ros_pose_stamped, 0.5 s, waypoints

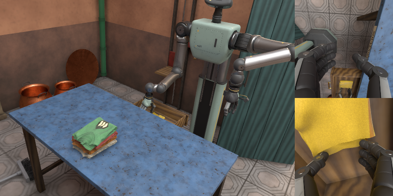R 425 -265 700, 1 -4 -100, 96 -28 2, 68, tips 0 -44 145, 23 42 147, 0 42 147, -23 42 147. L 379 329 963, -1 1 -100, 100 -2 -1, 36, tips 0 28 145, 23 -26 146, 0 -26 147, -23 -26 146. Base. Camera 1685 686 1716, -70 -53 -48, -63 77 6
right_pose: {position: {x: 0.4255, y: -0.2646, z: 0.6998}, orientation: {x: 0.798, y: 0.602, z: -0.011, w: 0.019}}
right_gripper: {position: 0.0683}
right_thumb: {thumb_x: 0.0000, thumb_y: -0.0442, thumb_z: 0.1449}
right_index: {index_x: 0.0230, index_y: 0.0418, index_z: 0.1466}
right_middle: {middle_x: 0.0000, middle_y: 0.0418, middle_z: 0.1471}
right_ring: {ring_x: -0.0230, ring_y: 0.0416, ring_z: 0.1468}
left_pose: {position: {x: 0.3793, y: 0.3289, z: 0.9626}, orientation: {x: -0.713, y: -0.701, z: 0.002, w: 0.006}}
left_gripper: {position: 0.0363}
left_thumb: {thumb_x: 0.0000, thumb_y: 0.0280, thumb_z: 0.1452}
left_index: {index_x: 0.0230, index_y: -0.0259, index_z: 0.1465}
left_middle: {middle_x: 0.0000, middle_y: -0.0260, middle_z: 0.1467}
left_ring: {ring_x: -0.0230, ring_y: -0.0257, ring_z: 0.1464}
base: {forward: 0.0000, left: 0.0000, turn_left: 0.000}

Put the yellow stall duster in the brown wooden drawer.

right_pose: {position: {x: 0.4204, y: -0.2661, z: 0.6987}, orientation: {x: 0.779, y: 0.626, z: -0.010, w: 0.026}}
right_gripper: {position: 0.0750}
right_thumb: {thumb_x: 0.0000, thumb_y: -0.0478, thumb_z: 0.1449}
right_index: {index_x: 0.0230, index_y: 0.0529, index_z: 0.1460}
right_middle: {middle_x: 0.0000, middle_y: 0.0443, middle_z: 0.1467}
right_ring: {ring_x: -0.0230, ring_y: 0.0445, ring_z: 0.1468}
left_pose: {position: {x: 0.3790, y: 0.3286, z: 0.9629}, orientation: {x: -0.713, y: -0.701, z: 0.001, w: 0.006}}
left_gripper: {position: 0.0361}
left_thumb: {thumb_x: 0.0000, thumb_y: 0.0283, thumb_z: 0.1454}
left_index: {index_x: 0.0230, index_y: -0.0261, index_z: 0.1468}
left_middle: {middle_x: 0.0000, middle_y: -0.0261, middle_z: 0.1466}
left_ring: {ring_x: -0.0230, ring_y: -0.0258, ring_z: 0.1464}
base: {forward: -0.0006, left: 0.0006, turn_left: 0.000}
